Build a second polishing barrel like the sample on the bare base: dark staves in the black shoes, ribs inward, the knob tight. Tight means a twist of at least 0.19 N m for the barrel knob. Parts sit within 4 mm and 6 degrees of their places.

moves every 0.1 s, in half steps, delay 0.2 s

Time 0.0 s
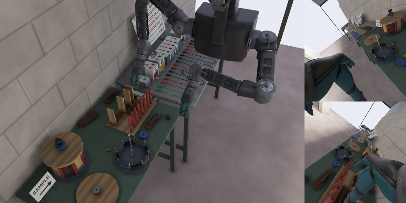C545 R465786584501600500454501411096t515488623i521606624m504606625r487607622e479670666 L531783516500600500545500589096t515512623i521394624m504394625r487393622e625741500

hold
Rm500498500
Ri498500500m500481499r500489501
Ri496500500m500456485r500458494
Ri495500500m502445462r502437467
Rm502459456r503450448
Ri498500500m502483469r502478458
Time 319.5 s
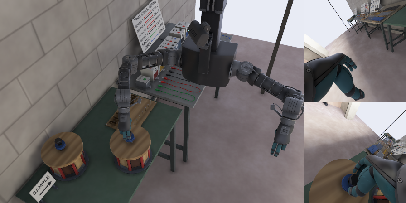C545 R451798488501599513491513401046t515517624i524577625m506577626r490540566e449762594 L636787449504600502543497590071t515496624i524410625m506411625r490459566e686789531

hold
hold
R500500500502504500500t500505500i500495500m500494500
hold
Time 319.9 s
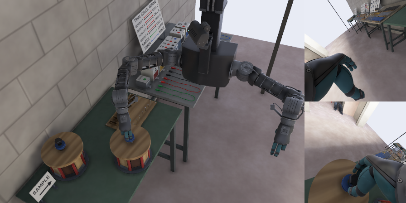C545 R451798488498599512512512402046t515517624i524577625m506577626r490540566e449763594 L636787449504600502543497590071t515496624i524410625m506411625r490459566e686789531

R500500500500506500500i500495500m500494500
R500500500500506500500t500504500i500495500m500494500
R500500500500508500500t500504500i500495500m500494500
R500500500500512500500t500504500i500499500m500499499
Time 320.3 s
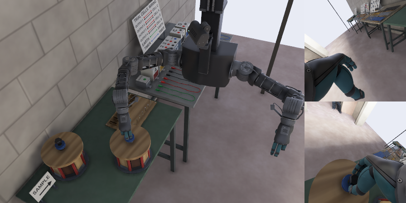C545 R451798488499599513509513401036t515521624i524572625m506571626r490540566e449763594 L636787449504600502543497590071t515496624i524410625m506411625r490459566e686789531

R498500500500534500500t500505499i500497499m500496498
R498500500500558500500t502518496i499491498m500489496r500501498
R498500500500584500500t503529490i498484496m500483494r500500497
R498500500500600500500t504532488i498483495m499481493r500500497e519464491
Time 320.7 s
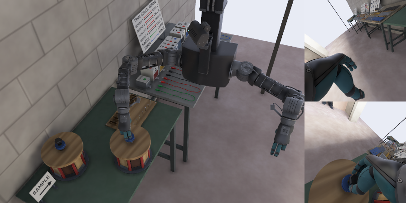C545 R451798488501599513492513401032t515523624i524570625m506570626r490540566e449762594 L636787449504600502543497590071t515496624i524410625m506411625r490459566e686789531

R498500500500610502500t504533488i498482495m499481493r500500497
R498500500500612502500r500500497
R498500502500602500500e546478453
R498500502500582500500r500501497
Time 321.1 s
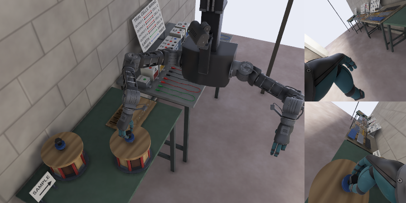C545 R450798487508599509430512429029t515525624i525568625m506569626r490540562e452757593 L636787449504600502543497590071t515496624i524410625m506411625r490459566e686789531

R500500502502550500500
hold
Rr500501498
hold
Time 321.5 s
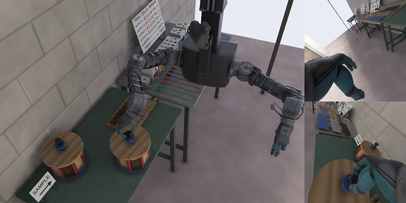C545 R450798487511599504405512471029t515525624i525568625m506569626r490541558e460754585 L636787449504600502543497590071t515496624i524410625m506411625r490459566e686789531

Rt504527491i497486496m499485494
R500500500500498500500t501511498i499495499m500494498r500500501
R500500500500496500500t500499500i500501500m500501500r500499501
R500500502500494500500t500497500i501503500m500503500
R502500500500490498500t500496500i500505500m500505500
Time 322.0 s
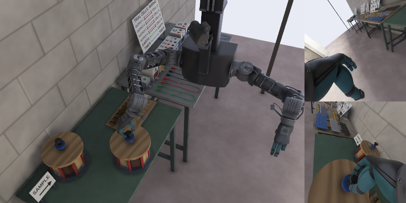C545 R450798487511599504405512470031t515524625i524569626m506569626r490542557e461754584 L636787449504600502543497590071t515496624i524410625m506411625r490459566e686789531

R502500500500472498500t500492500i500509500m500509500r500499504
R502500500500452500500t500494500i499507500m500506500r500499506
R500500500500430500500i499503500r500499506
R502500500500416500500r500500504e465510537
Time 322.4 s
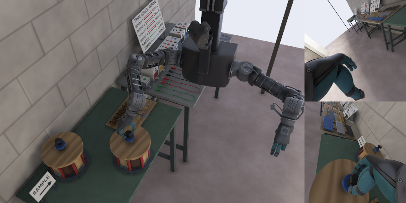C545 R450798487511599506411513457044t515517625i525576626m507577626r490541560e459754586 L636787449504600502543497590071t515496624i524410625m506411625r490459566e686789531

R502500500500408500500t500501500
R502498500500406500500m500499500r500500502
R502502500500418498500
R500500500500434498500
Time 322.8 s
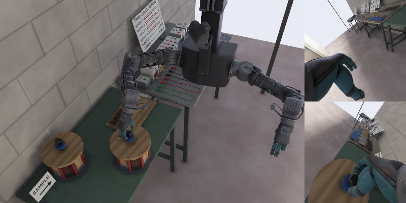C545 R450798488507599511443513419048t515516624i524578626m506578626r490540565e452756593 L636787449504600502543497590071t515496624i524410625m506411625r490459566e686789531

R500500500500460500500
R500500500
hold
hold
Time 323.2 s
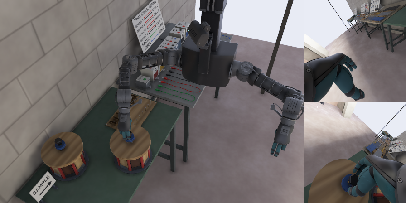C545 R451798488501599513487513402046t515517624i524578626m506577626r490540566e449762595 L636787449504600502543497590071t515496624i524410625m506411625r490459566e686789531

R500500500500502500500t500505500i500494500m500494500
R500500500500504500500
R500500500500506500500t500505500i500494500m500494500
R500500500500506500500t500504500i500494500m500494500
R500500500500506500500t500504500i500494500m500494500
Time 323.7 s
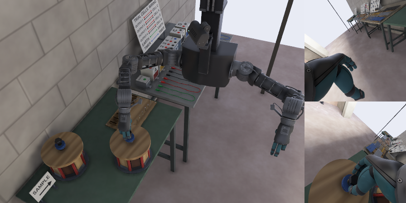C545 R451798488502599513485513402037t515521624i524572626m506572626r490540566e449762595 L636787449504600502543497590071t515496624i524410625m506411625r490459566e686789531

R500500500500512500500t500505500i500499500m500499499e502490502
R500500502500528500500t501512497i499493498m500493497r500500499
R498500502500550500500t503524492i498487496m499487494r500500497
R498500500500572500500t505533487i498482494m499481492
